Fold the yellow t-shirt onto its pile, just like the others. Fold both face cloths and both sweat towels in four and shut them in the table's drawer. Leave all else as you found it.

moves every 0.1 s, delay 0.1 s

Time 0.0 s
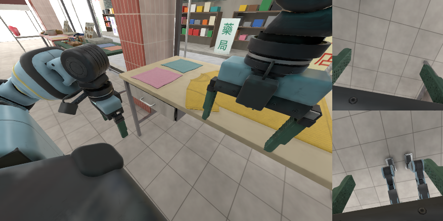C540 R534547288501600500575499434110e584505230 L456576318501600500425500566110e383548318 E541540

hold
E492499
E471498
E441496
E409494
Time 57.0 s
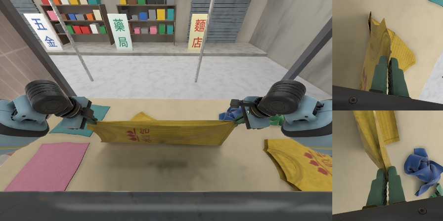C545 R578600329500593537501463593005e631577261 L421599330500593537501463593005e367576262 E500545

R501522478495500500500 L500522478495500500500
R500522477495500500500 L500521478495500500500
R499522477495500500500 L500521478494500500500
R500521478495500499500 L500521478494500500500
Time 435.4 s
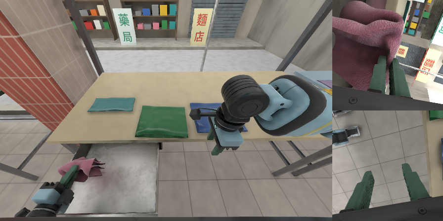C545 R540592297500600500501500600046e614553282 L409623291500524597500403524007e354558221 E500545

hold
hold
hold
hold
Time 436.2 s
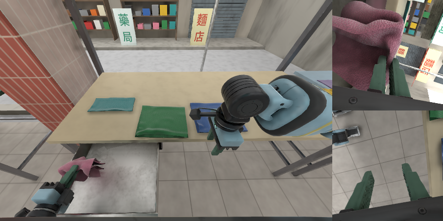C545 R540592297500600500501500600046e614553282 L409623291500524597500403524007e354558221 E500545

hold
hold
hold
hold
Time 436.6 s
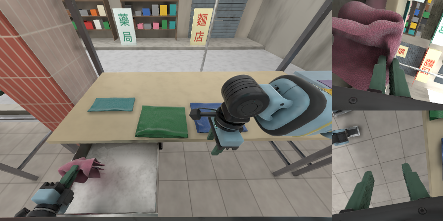C545 R540592297500600500501500600046e614553282 L409623291500524597500403524007e354558221 E500545

hold
hold
hold
hold
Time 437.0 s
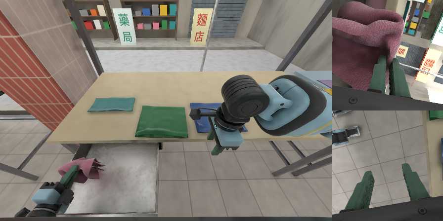C545 R540592297500600500501500600046e614553282 L409623291500524597500403524007e354558221 E500545

hold
hold
hold
hold
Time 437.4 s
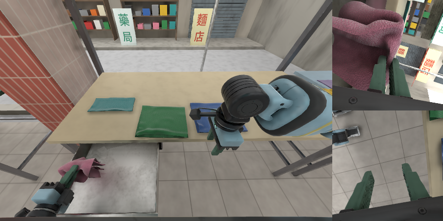C545 R540592297500600500501500600046e614553282 L409623291500524597500403524007e354558221 E500545

hold
hold
hold
hold
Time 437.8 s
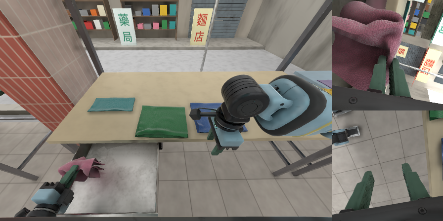C545 R540592297500600500501500600046e614553282 L409623291500524597500403524007e354558221 E500545

hold
hold
hold
hold
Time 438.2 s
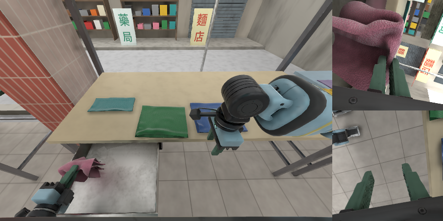C545 R540592297500600500501500600046e614553282 L409623291500524597500403524007e354558221 E500545

hold
hold
hold
hold
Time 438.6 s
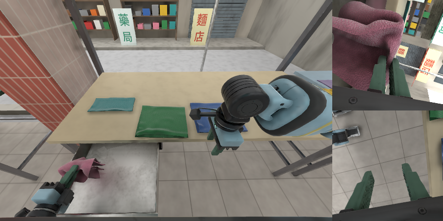C545 R540592297500600500501500600046e614553282 L409623291500524597500403524007e354558221 E500545

hold
hold
hold
hold
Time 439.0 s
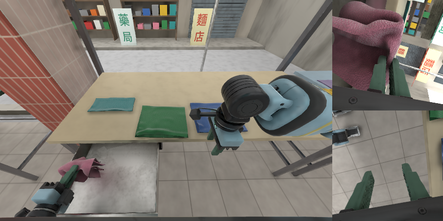C545 R540592297500600500501500600046e614553282 L409623291500524597500403524007e354558221 E500545

hold
hold
hold
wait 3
L500501505
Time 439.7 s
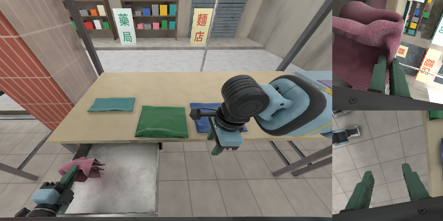C545 R540592297500600500501500600046e614553282 L409623291500524597500403524007e354558221 E500545

L499502510
L500502515499501500500
L500503518
L500503520499500500500
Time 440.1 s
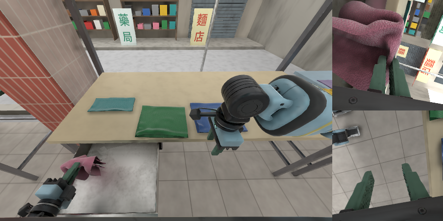C545 R540592297500600500501500600046e614553282 L409624295500525597501403525007e355559222 E500545

L500504521
L500504521499500500500
L500505520498500500500e502506509
L500505520
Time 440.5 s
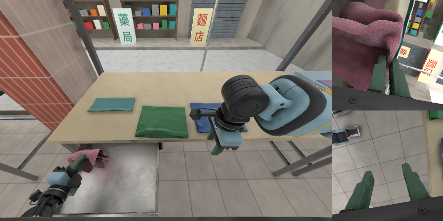C545 R540592297500600500501500600046e614553282 L409625304500526596500404526007e355563224 E500545

L500505520499500500500
L500506519498500500500
L500506519498500500500
L500506515
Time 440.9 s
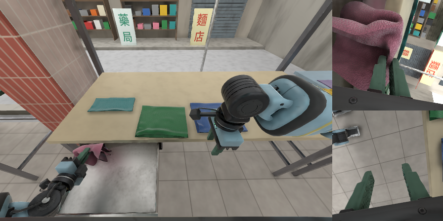C545 R540592297500600500501500600046e614553282 L409628313500529596500404529007e357566227 E500545

L500504511499500500500
L499502506
hold
hold
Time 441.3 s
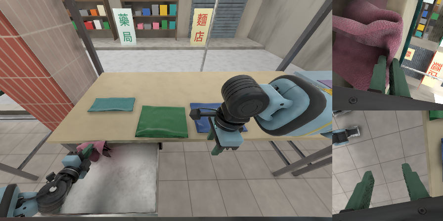C545 R540592297500600500501500600046e614553282 L409630318500530595500405530007e358569229 E500545

hold
hold
hold
hold
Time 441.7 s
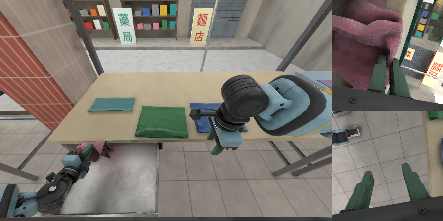C545 R540592297500600500501500600046e614553282 L409630318500530595500405530007e357568229 E500545

L501502497498500500500
L501505493496500500500
L500508489494500500500
L500510487492500500500
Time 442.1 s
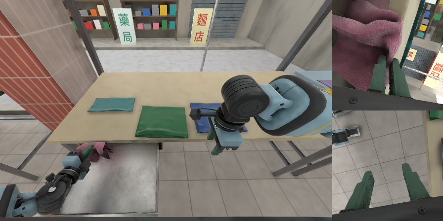C545 R540592297500600500501500600046e614553282 L409631316500534594500406534007e357567228 E500545

L501511487491500500500
L501512487491500499500
L500513486489500500500
L500513486488500500500
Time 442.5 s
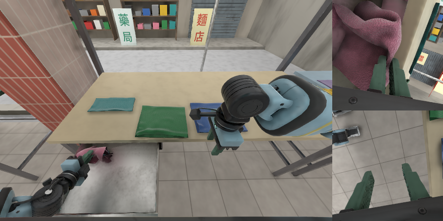C545 R540592297500600500501500600046e614553282 L409635311500544590500410544007e357566228 E500545

L501513487488500500500
L500514487487500500500
L500514487487500500500
L500514488487500500500
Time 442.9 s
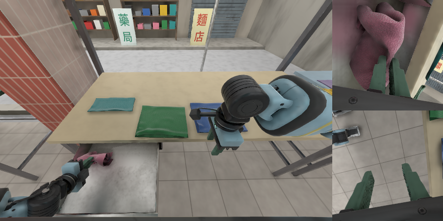C545 R540592297500600500501500600046e614553282 L409642305500562579500421562007e356563227 E500545

L500514489487500499500
L500513489486500500500
L500512489486500500500
L501512490486500500500
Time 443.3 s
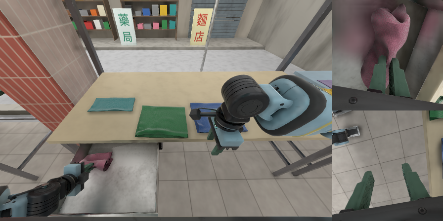C545 R540592297500600500501500600046e614553282 L409647300500574567500433574007e356563228 E500545

L500513490486500500500
L500513490486500500500
L500513489485500499500
L501513488486500499500
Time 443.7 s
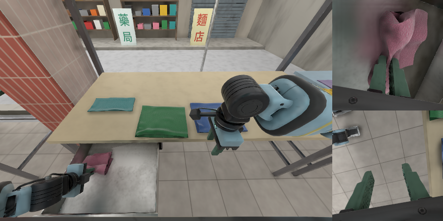C545 R540592297500600500501500600046e614553282 L409653295500587549500451587007e356564230 E500545

L501513488486500500500
L500514488486500500500
L500512490489501500500
L500508492492500500500
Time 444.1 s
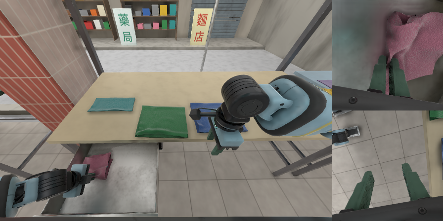C545 R540592297500600500501500600046e614553282 L409658291500595532500468595007e357566232 E500545

L500504495495500500500
hold
hold
hold
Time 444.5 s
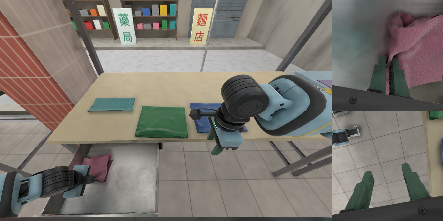C545 R540592297500600500501500600046e614553282 L409660289500597526500474597007e358567233 E500545

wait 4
L500502502501500500500
L500501506504499500500
L499501510507499500500
L499500512509500500500
L499500514510500500500
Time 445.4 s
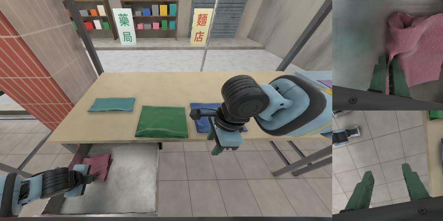C545 R540592297500600500501500600046e614553282 L409660291500595531500469595007e358567233 E500545

L500499514511500500500
L500499514511500500500
L500499514511499500500
L500499514511499500500
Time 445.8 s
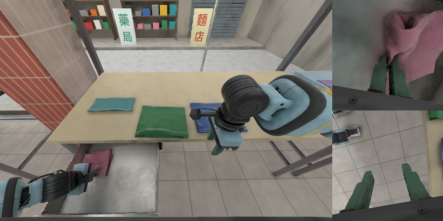C545 R540592297500600500501500600046e614553282 L409660298500588547500453588007e358569232 E500545

L500499514511500500500e501504500
L499500513511500500500e502504501
L499499512511500500500
L500500509508500500500
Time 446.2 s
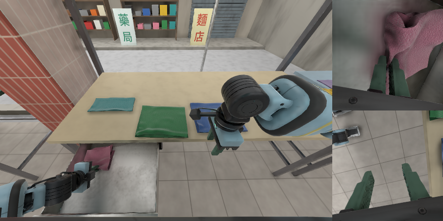C545 R540592297500600500501500600046e614553282 L409660303500581559500441581007e359571232 E500545

L500500507507500500500
L500500504
hold
hold
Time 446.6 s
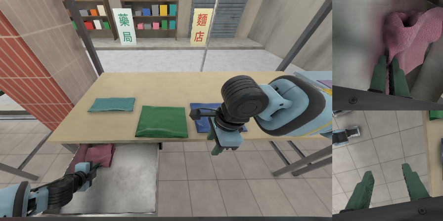C545 R540593297500600500501500600046e614553282 L409660306500575566500434575007e359573232 E500545

hold
L500500503
L501499505
L501499508
L501499509501500501500
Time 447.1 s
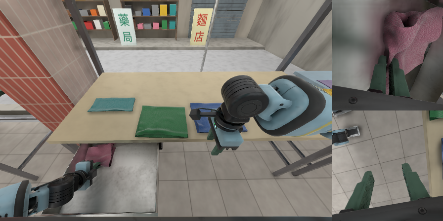C545 R540593297500600500501500600046e614553282 L409660307500575566500434575007e360573232 E500545

L502499510
L502500509
L501500508
L501499506
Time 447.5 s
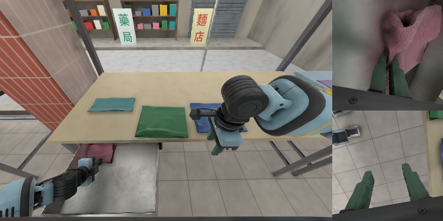C545 R540593297500600500501500600046e614553282 L410659312500574567500433574007e361575234 E500545

hold
L500500501
hold
hold
L500499500500500500523
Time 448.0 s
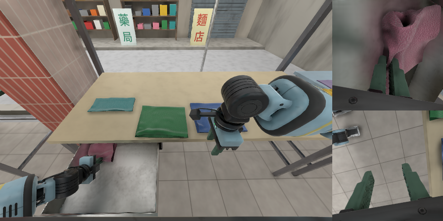C545 R540593297500600500501500600046e614553282 L410659313500574567500433574007e361576235 E500545

hold
L500498499
L500497499
L500497499
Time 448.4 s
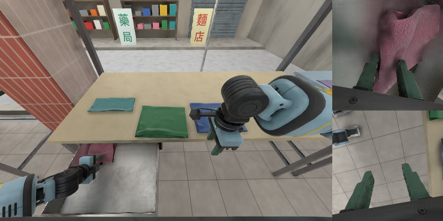C545 R540593297500600500501500600046e614553282 L410658313500574567500433574030e361575235 E500545

L500497500
L500498500
L500498500
hold
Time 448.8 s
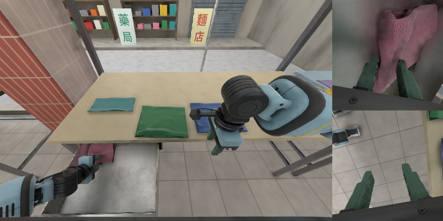C545 R540593297500600500501500600046e614553282 L410657313500574567500433574030e361575234 E500545

hold
hold
L500495495499500500500
L500490489497500500500
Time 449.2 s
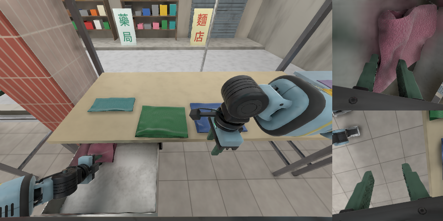C545 R540593297500600500501500600046e614553282 L410657312500574567500433574030e360574234 E500545

L500484486495501499500
L501480486494501499500
L500478491490500500500
L499478495486500500500
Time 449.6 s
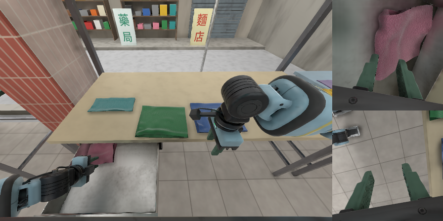C545 R540593297500600500501500600046e614553282 L410650307501580561500439580030e358568232 E500545

L499478497485500500500
L500478496485500500500
L499478496485500500500
L499478497485501500500
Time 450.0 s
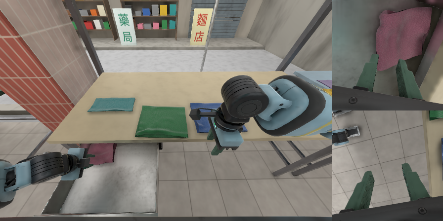C545 R540593297500600500501500600046e614553282 L410638305500592539500461592030e356561234 E500545

L499482497487501499500
L500487498491500499500
L500493499
hold
